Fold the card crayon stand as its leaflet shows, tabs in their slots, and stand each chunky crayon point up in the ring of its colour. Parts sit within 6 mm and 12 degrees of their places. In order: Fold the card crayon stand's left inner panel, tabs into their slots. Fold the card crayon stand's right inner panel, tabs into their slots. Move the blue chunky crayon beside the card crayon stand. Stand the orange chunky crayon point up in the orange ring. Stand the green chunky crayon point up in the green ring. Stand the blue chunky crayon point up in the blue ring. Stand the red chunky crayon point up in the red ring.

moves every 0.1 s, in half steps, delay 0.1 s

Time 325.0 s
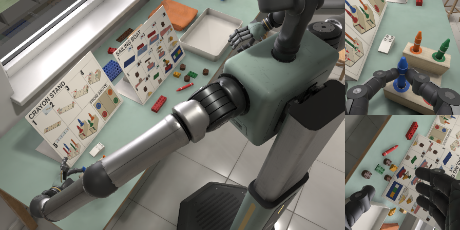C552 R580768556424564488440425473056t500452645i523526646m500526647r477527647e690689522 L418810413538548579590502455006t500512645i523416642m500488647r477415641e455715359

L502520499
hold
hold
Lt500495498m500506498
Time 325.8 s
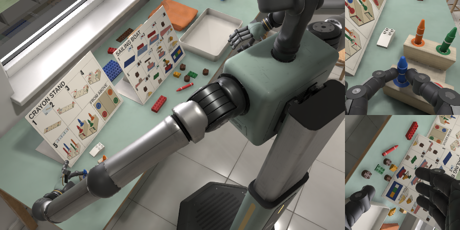C552 R579768556424564488440425473056t500452645i523526646m500526647r477527647e690689522 L418815413538549579590502456009t500513645i523416642m500487647r477415641e456721361

Lt500501500m500499500
Lt500504500m500497500
Lt500507500i500494496m500494500r500494497
Lt500508500i500488492m500494500r500489494
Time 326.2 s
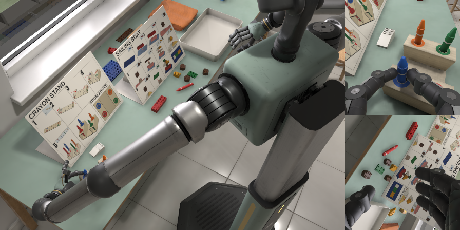C552 R579768556424564488440425473056t500452645i523526646m500526647r477527647e690689522 L418815413538549579590502456013t500515646i523416642m500485647r477415641e456721361

Li500487491r500488492
Li500490493r500490492
Lt500501500i500492494r500496496
Lr500492493
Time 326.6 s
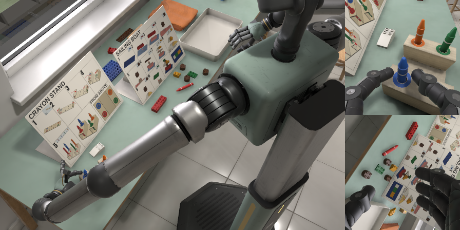C552 R579768556424564488440425473056t500452645i523526646m500526647r477527647e690689522 L418815413538549579590502456024t500522646i523402633m500480647r477405635e456721361

Li500497497
L501498497
L494490487t500500499i500499499r500496496
L489478474r500497497
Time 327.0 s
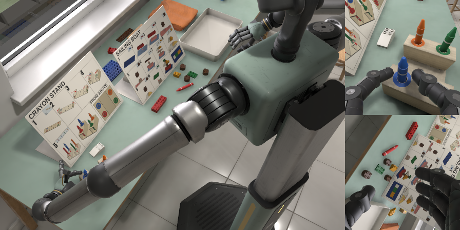C552 R579768556424564488440425473056t500452645i523526646m500526647r477527647e690689522 L418815412538548579590502455024t500522646i523398630m500480647r477400631e456721361

L486462467r500497497
L487452464
L487446469
L492450475
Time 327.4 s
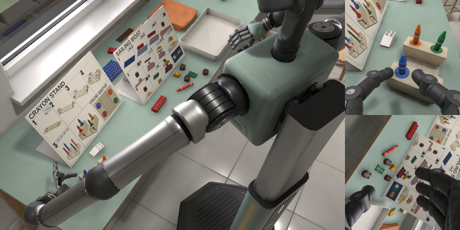C552 R579768556424564488440425473056t500452645i523526646m500526647r477527647e690689522 L415807406538549579590502456024t500522645i523397629m500480647r477400632e456716358

L496468486r500496496
hold
L502498499
hold
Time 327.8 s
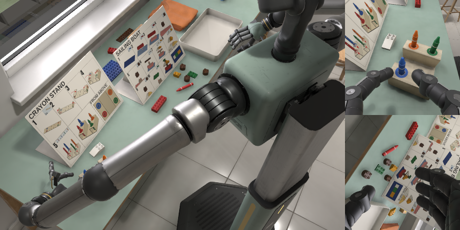C552 R580768556424564488440425473056t500452645i523526646m500526647r477527647e690689522 L414801404538549579590502455024t500522645i523397629m500480647r477400631e455711355

hold
hold
L504498498
hold
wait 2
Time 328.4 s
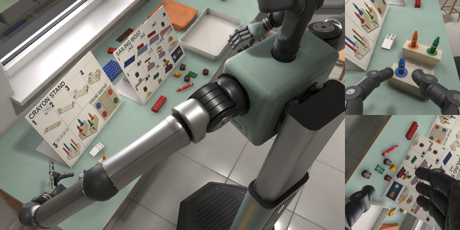C552 R579768556424564488440425473056t500452645i523526646m500526647r477527647e690689522 L414801403538549579590502455024t500522645i523397629m500480647r477400631e455711355

L512470508508510508500
L524446520513518514500
L531442532516524517500
L536454539517526519500
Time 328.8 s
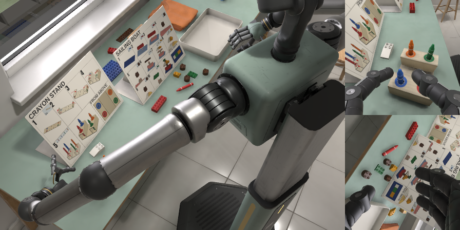C552 R579768556424564488440425473056t500452645i523526646m500526647r477527647e690689522 L417795406542547578585510448024t500522645i523397629m500480647r477400631e455706353

L538460542519526520500
L541466544519526520500
L547472547519528520500
L551472552520530522500
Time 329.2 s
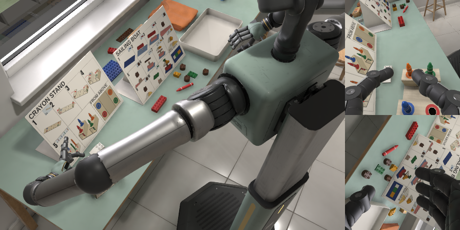C552 R579768556424564488440425473056t500452645i523526646m500526647r477527647e690689522 L425787416550542575571530436024t500522645i523397629m500480647r477400631e453696353

L558476564522534525500
L570480581526538530500
L580486594529542531500
L582490600529544533500e483522536
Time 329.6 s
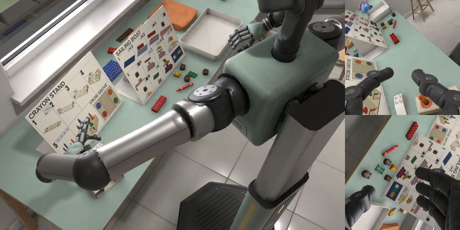C552 R579768556424564488440425473056t500452645i523526646m500526647r477527647e690689522 L439782431561540568544554429024t500522645i523397629m500480647r477400631e452694354

L581494602529544533500
L582502600528542534500
L577502602529542533500
L578506601529542531500
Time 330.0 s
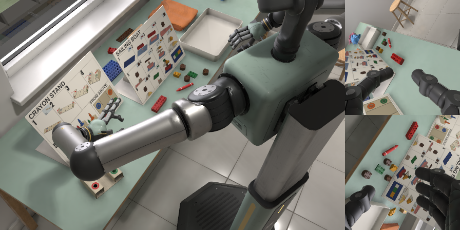C552 R579768556424564488440425473056t500452645i523526646m500526647r477527647e690689522 L457782453571543556505576435024t500522645i523397629m500480647r477400631e448698363

L577512602529540531500
L575514603529540531500
L575516603527542532500
L575518603528542534500e486514615
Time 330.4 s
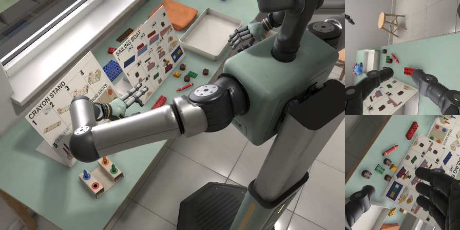C552 R580768556424564488440425473056t500452645i523526646m500526647r477527647e690689522 L473785475576549542469585457024t500522645i523397629m500480647r477400631e444705380

L573522604530542535500
L572526602532544534500
L571528598530544535500
L566530598530544535500
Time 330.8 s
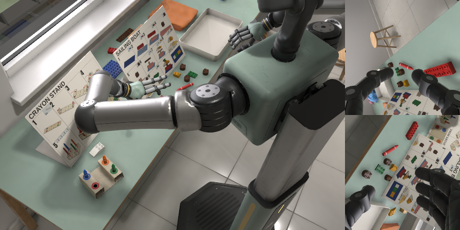C552 R580768556424564488440425473056t500452645i523526646m500526647r477527647e690689522 L489791498575560529440579492024t500522645i523397629m500480647r477400631e443708405

L563532597533544536500
L561534591533544536500
L556534585531544537500
L552536580531546537500e559486607
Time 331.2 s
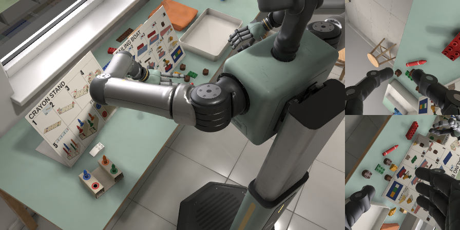C552 R580768556424564488440425473056t500452645i523526646m500526647r477527647e690689522 L503799519566572521426558533024t500522645i523397629m500480647r477400631e450709432

L546536572533544536500e559486597
L542538567533544536500
L535538555529542533500
L528534545528538529500
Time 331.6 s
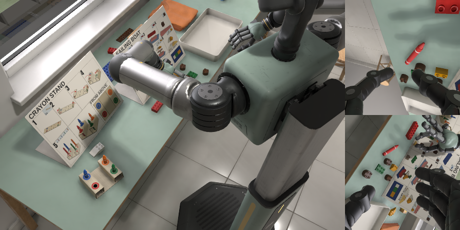C552 R580768556424564488440425473056t500452645i523526646m500526647r477527647e690689521 L513808535553583519432527568024t500522645i523397629m500480647r477400631e463706454

L521528533524532526500
L514522522520526522500
L507514512513518514500
L503506503
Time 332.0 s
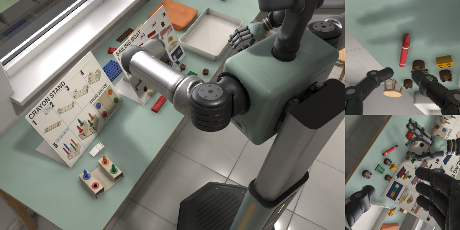C552 R580768556424564488440425473056t500452645i523526646m500526647r477527647e690689522 L517814542542588522448504585024t500522645i523397629m500480647r477400631e473706463

hold
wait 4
L498498496
hold
L498498496
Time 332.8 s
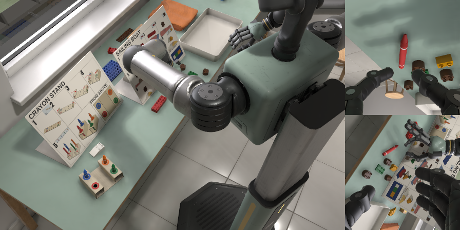C552 R580768556424564488440425473056t500452645i523526646m500526647r477527647e690689522 L517815542541588522449502586024t500522645i523397629m500480647r477400631e474707464

L498498496
hold
L501500497
L504514500503500501500
L509530501503502501500
L509542501
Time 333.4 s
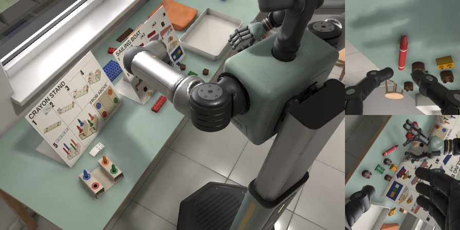C552 R580768556424564488440425473056t500452645i523526646m500526647r477527647e690689522 L517817542541588523449502586024t500522645i523397629m500480647r477400631e474708464

L507546501501502502500
L504542500
L502532499
L501516497502500499500
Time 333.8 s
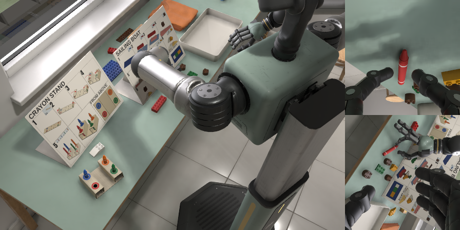C552 R580768556424564488440425473056t500452645i523526646m500526647r477527647e690689522 L519827543541588522450501587024t500522645i523397629m500480647r477400631e480714466

L498504496
hold
hold
hold
L501502497
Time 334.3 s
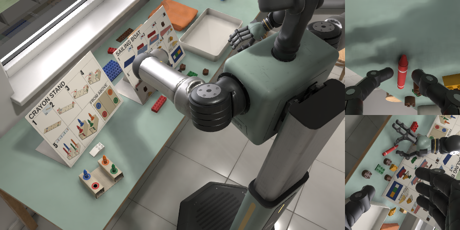C552 R580768556424564488440425473056t500452645i523526646m500526647r477527647e690689522 L519828543541588523450501587024t500522645i523397629m500480647r477400631e481716466

L501508497
L500510496
L498510496
L499510498
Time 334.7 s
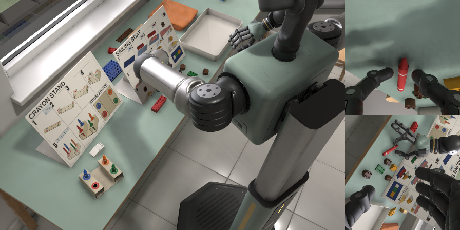C552 R580768556424564488440425473056t500452645i523526646m500526647r477527647e690689522 L519830543541588523450501587024t500522645i523397629m500480647r477400631e482718466

L501498497
hold
Lt500500501
hold
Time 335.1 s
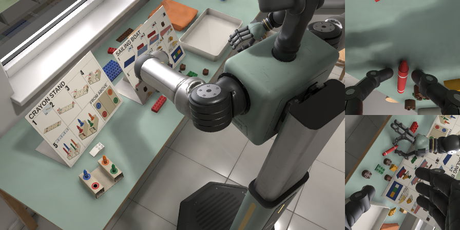C552 R580768556424564488440425473056t500452645i523526646m500526647r477527647e690689522 L519831543541588523450501587024t500522644i523397629m500480647r477400631e483718466

hold
hold
Lt500499500m500501500r500497498
Lt500496500m500505500
Lt500495500m500506500
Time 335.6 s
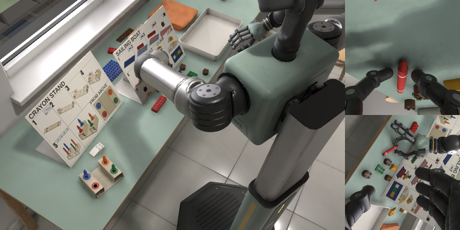C552 R580768556424564488440425473056t500452645i523526646m500526647r477527647e690689522 L519830543541588523450501587024t500521645i523397629m500480647r477399631e482718466

Lt500495500m500506500
Lt500495500m500506500
Lt500495500m500506500
Lt500495500m500506500
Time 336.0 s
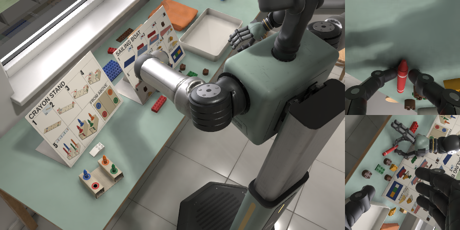C552 R580768556424564488440425473056t500452645i523526646m500526647r477527647e690689522 L519830543541588523450501587013t500517645i523397629m500486647r477398629e482718466

Lt500498499m500503498
Lt500495498i500503503m500508496r500503503
Lt500494497i500506505m500511495r500506505
Li500506505m500510496r500506505
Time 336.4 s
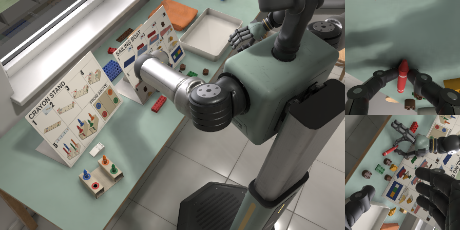C552 R580768556424564488440425473056t500452645i523526646m500526647r477527647e690689522 L519830543541588523450501587009t500515645i523398629m500488647r477398629e482718466

L500500496t500493497i500506505m500510496r500506505
Li500506505r500506505
Li500506505r500507505
L498502496i500507505r500506505
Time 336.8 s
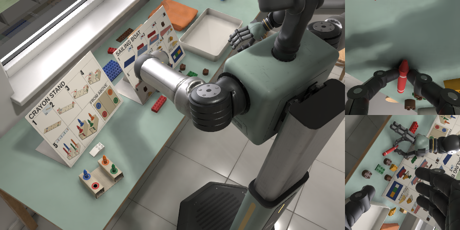C552 R580768556424564488440425473056t500452645i523526646m500526647r477527647e690689522 L519831543541588523450501587008t500515645i523405635m500489646r477405635e482718466

hold
L500500496r500503502
hold
L499500498
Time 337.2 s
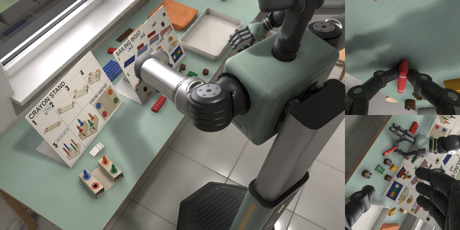C552 R580768556424564488440425473056t500452645i523526646m500526647r477527647e690689522 L519831543541588523450501587008t500515645i523410639m500489646r477412641e482718466

hold
hold
L496480485504494494500
L491460469505486487500
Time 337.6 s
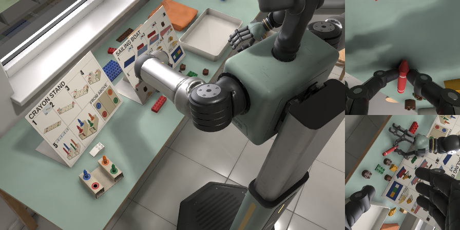C552 R580768556424564488440425473056t500452645i523526646m500526647r477527647e690689522 L519830543542588523450501586008t500514645i523410639m500489646r477414642e483718466

L479444450502478475500
L472438429498472464500t500496499m500507498r500496497
L460438408490466456500t500495498m500508497r500495496
L455444395486464452500t500494498m500509496
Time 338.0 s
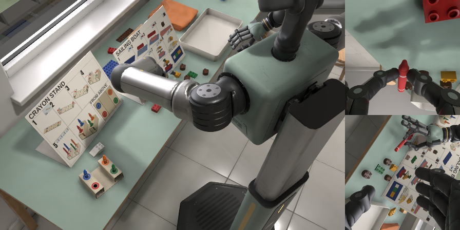C552 R580768556424564488440425473056t500452645i523526646m500526647r477527647e690689522 L514818531553579532436513575008t500515645i523411640m500489647r477414642e464715451

L451452391483466451500m500510496r500495497
L445456389478468449500t500493498r500496497e451500375
L443460387476470449500i500501501r500497498e464496381
L443464387477472451500e476498384
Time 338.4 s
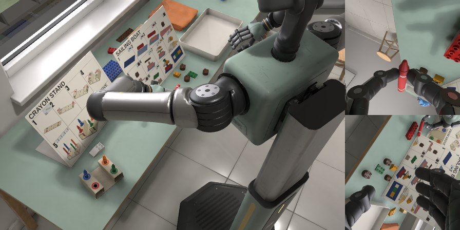C552 R580768556424564488440425473056t500452645i523526646m500526647r477527647e690689521 L503808508569562537429547553008t500515645i523411640m500489647r477412641e448715422

L440466386475472452500r500503501e485498389
L440468386472472451500i500500499r500503502e493494394
L441472388472472451500e500494404
L438472387472474451500r500504502
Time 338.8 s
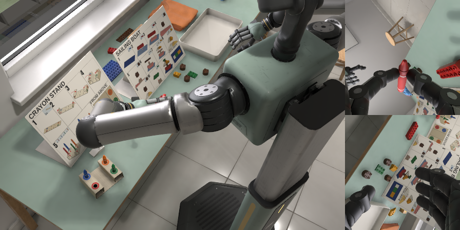C552 R580768556424564488440425473056t500452645i523526646m500526647r477527647e690689522 L491800484579544543443578526008t500514645i523414642m500489647r477413641e444714396

L436474386470474452500r500501501
L435474389470474452500
L434474387469472453500r500501500
L435476389467474453500r500498498
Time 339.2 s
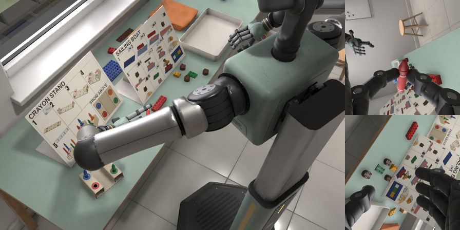C552 R580768556424564488440425473056t500452645i523526646m500526647r477527647e690689522 L477794460581526552471596497008t500514645i523416643m500489647r477414642e446711377

L432478388467472453500
L433480396468472455500r500502501
L446484415473478462500
L460488437478482470500i500495497r500506503
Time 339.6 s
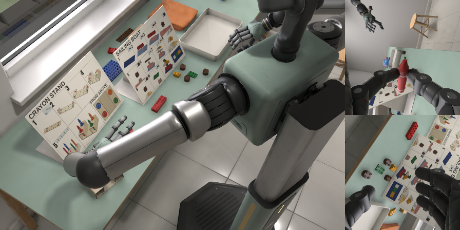C552 R580768556424564488440425473056t500452645i523526646m500526647r477527647e690689522 L462789438576515563506595470008t500514645i523416643m500489647r477415642e451707362

L465492445481484476500
L467492449482484477500t500495498i500494496m500507498r500501500
L469492453482484477500t500497498i500494496m500505498r500497498
L471494454482486477500i500494496r500494497
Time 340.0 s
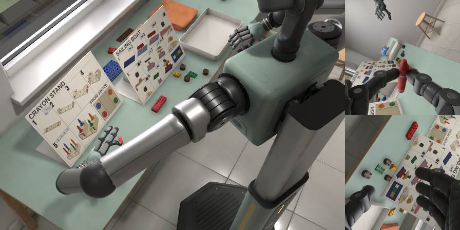C552 R579768556424564488440425473056t500452645i523526646m500526647r477527647e690689522 L454787427570512570527587458008t500514645i523412641m500488647r477419644e454707355

L469494454482486477500t500497499i500494495r500493496
L468494455480484478500i500495496r500494497
L462494447474478474500
L452494438466472467500r500497498e520498472
